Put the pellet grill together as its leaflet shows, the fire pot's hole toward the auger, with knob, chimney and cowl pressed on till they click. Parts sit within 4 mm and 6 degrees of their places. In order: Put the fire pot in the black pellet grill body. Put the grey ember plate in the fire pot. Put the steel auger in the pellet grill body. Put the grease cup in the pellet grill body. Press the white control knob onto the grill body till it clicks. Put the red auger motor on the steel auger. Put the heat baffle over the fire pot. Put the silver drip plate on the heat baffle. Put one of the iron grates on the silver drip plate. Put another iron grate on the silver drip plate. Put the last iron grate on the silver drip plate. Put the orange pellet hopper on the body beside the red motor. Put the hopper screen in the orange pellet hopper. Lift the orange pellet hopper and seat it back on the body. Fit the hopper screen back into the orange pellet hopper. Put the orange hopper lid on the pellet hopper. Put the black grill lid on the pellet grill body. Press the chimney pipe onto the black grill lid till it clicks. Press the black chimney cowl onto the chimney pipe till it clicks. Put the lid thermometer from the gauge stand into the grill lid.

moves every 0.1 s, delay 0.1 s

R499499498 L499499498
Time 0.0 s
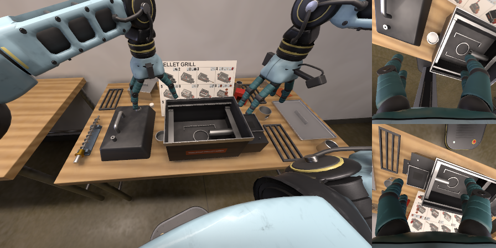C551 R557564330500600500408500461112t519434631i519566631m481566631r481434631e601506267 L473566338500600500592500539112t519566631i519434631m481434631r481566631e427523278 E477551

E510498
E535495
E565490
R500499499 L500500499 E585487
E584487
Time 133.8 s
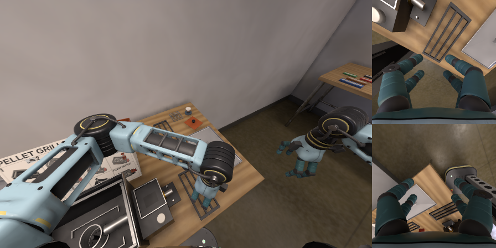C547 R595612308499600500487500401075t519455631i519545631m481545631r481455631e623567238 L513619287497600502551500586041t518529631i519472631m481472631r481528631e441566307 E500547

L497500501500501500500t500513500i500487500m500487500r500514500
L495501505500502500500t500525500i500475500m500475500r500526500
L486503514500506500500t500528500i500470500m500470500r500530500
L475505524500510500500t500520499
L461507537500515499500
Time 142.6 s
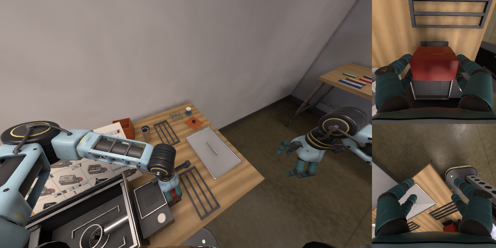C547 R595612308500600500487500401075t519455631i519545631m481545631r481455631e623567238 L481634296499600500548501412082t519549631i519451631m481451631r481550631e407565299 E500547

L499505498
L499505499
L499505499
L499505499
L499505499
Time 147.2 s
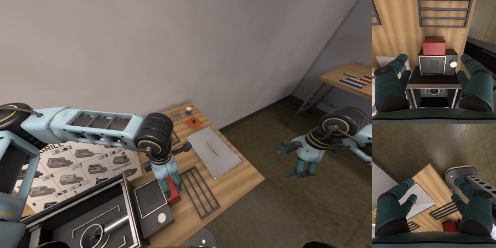C547 R594612308499600500487500401075t519455631i519545631m481545631r481455631e621567238 L481606296498600500548501412099t519558631i519442631m481443631r481558631e404552300 E500547

B492539524
B489550530
B487558536
B486562539
B485564540
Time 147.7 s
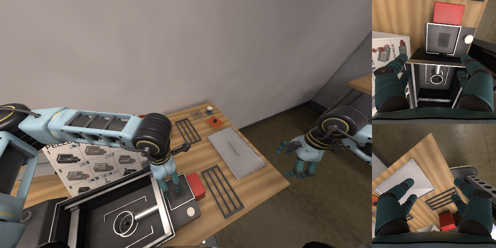C547 R595612308500600500487500401075t519455631i519545631m481545631r481455631e627567237 L481606296499600500548500412099t519558631i519442631m481443631r481558631e409552301 E500547

B485563539
B487560537
B489553533
B491543527
B493531519
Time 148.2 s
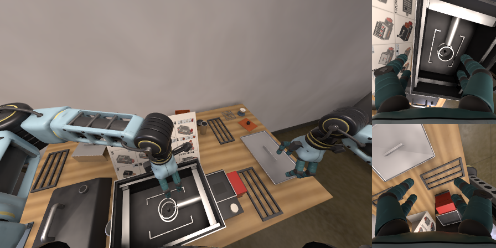C547 R596611309500600500486500401075t519455631i519545631m481545631r481455631e627567237 L482606296499600500548500412099t519558631i519442631m481443631r481558631e410552302 E500547

B496518511
hold
hold
hold
hold
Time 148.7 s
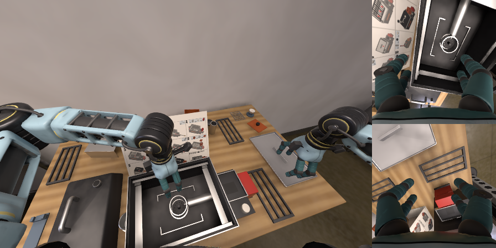C547 R595612309500600500486500401075t519455631i519545631m481545631r481455631e623567238 L481606296499600500548500412099t519558631i519442631m481443631r481558631e405552300 E500547

hold
hold
hold
hold
L500497499t500495500i500505500m500504500r500495500
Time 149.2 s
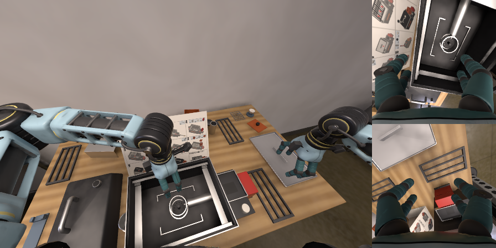C547 R595612309500600500487500401075t519455631i519545631m481545631r481455631e623567238 L481606296499600500548500412099t519558631i519442631m481443631r481558631e406552300 E500547

L499493499t500488500i500512500m500512500r500487500
L496483500500498500500t500488500i500512500
L492474503500495500500t500488500i500512500m500511500r500488500
L483468509500488500500t500488500i500512500m500511500r500488500
L472467517500480500500t500488500i500512500m500511500r500488500
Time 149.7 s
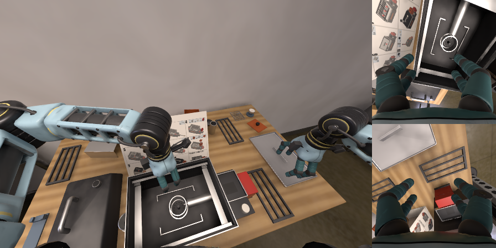C547 R595612309500600500487500401075t519455631i519545631m481545631r481455631e623567238 L480600297499600500551500414067t519541631i519457631m481457631r481542631e404549299 E500547

L459474525500470500500t500488500i500512500m500511500r500488500
L448482532500462500500t500488500i500512500m500511500r500488500
L440490536500456500500t500488500i500512500m500512500r500488500
L436494538500453500500t500495500i500511500m500512500r500489500
L435496539500451501500t500495500i500505500m500506500r500495500
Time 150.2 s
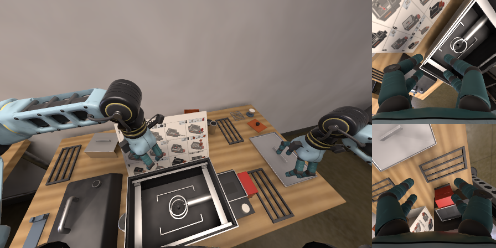C547 R595612309499600500487500401075t519455631i519545631m481545631r481455631e623567238 L462592309500600499585499447033t519524631i519475631m481473632r481525631e389548288 E500547

L434497539500451501500i500504500m500506500r500496500
L434497540501451501500t500495499i500506499m500506499r500495499
L434497540501451501500t500499500i500501500m500502500r500499500
L434498540501451501500i500501500m500501500e486500478
L434499540501451501500i500499500r500501500e490497483
